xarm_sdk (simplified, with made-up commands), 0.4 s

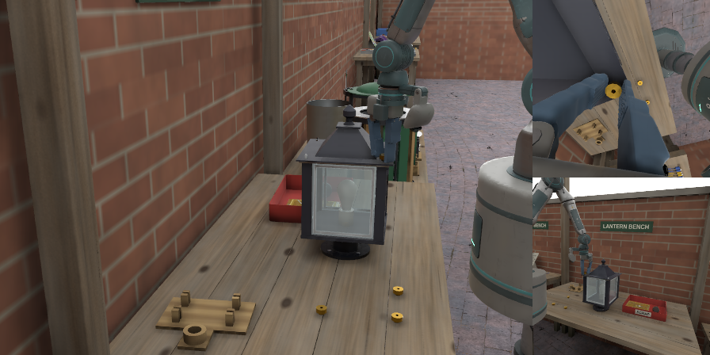R 387 -162 306, 0 -1 -100, -84 55 -1, 22. Base. Camera 169 1272 684, 34 -90 -29, -94 -35 -1
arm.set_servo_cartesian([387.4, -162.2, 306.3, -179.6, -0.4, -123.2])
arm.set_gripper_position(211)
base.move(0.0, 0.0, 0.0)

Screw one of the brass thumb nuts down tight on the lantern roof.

arm.set_servo_cartesian([398.5, -155.7, 305.1, -180.0, 0.4, -179.6])
arm.set_gripper_position(175)
base.move(0.0, 0.2, 0.0)
